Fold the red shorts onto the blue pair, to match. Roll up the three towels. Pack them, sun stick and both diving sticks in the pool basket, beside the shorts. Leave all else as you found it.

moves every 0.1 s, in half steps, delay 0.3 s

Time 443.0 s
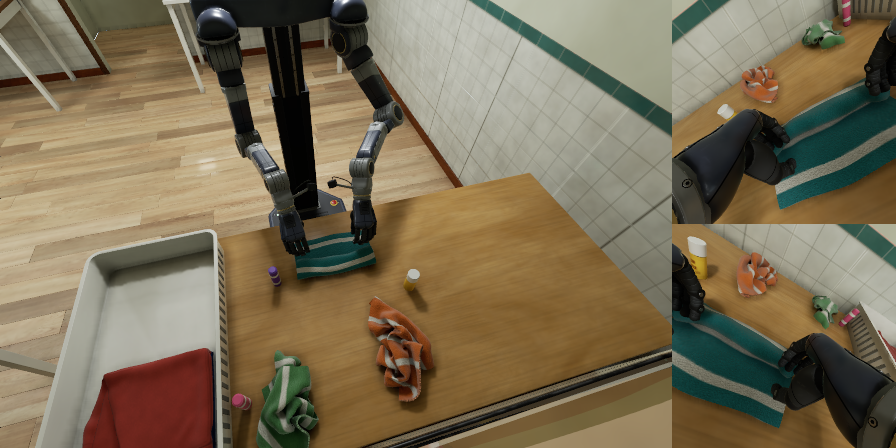C553 R469719392519598499523494403030t515525624i521570625m504570625r487571622l473573609e412685484 L512720401485598491478506597027t515472623i521431625m504430625r487429621l472427609e545671505

R496526519506500501500 L494522520504500501500
R499514513 L497514513
hold
hold
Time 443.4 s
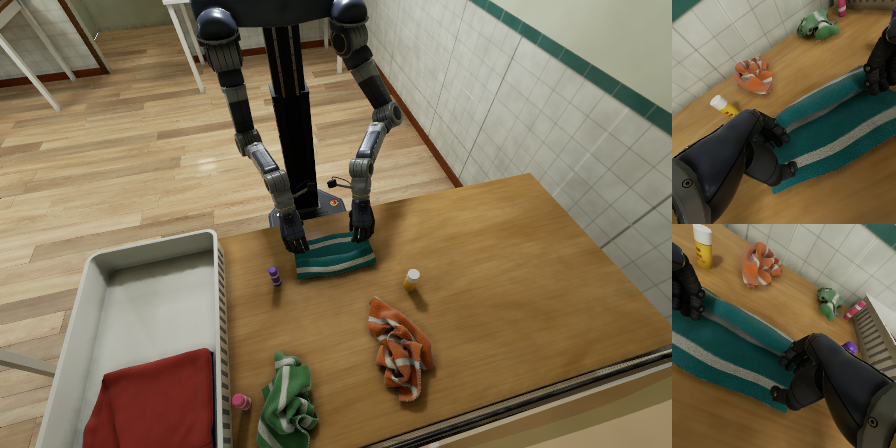C553 R468724396517598503522499403032t515523625i521570625m504570625r487571622l473573609e412685487 L511724406483598495478502597031t515476624i521430626m504430625r487429621l472427609e544673508

hold
R498506500 L498504502
R498512500 L499510504500498500500
R498514502 L499514506
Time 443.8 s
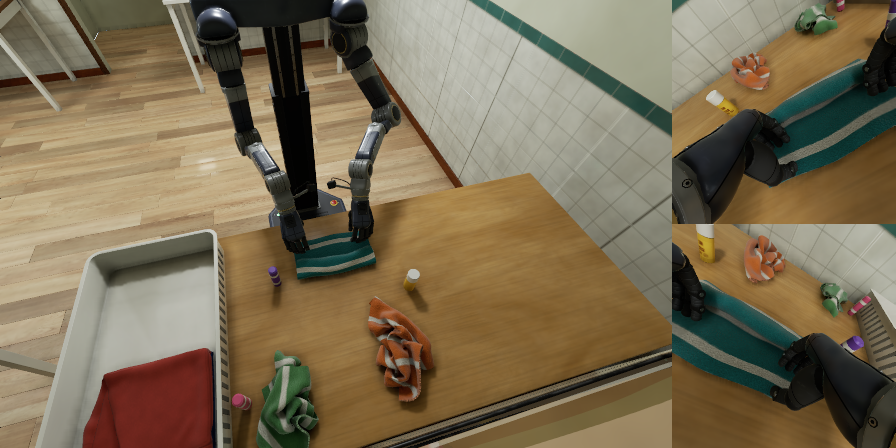C553 R468725397517598504523500403032t515523625i521570625m504570625r487571622l473573609e412685487 L511726407483598496478500597031t515476624i521430626m504430625r487429621l472427609e544673508

R498514502500498502500 L499512504500498500500
R498514502 L499512504e501498496
R498512502 L499512504
R498508502
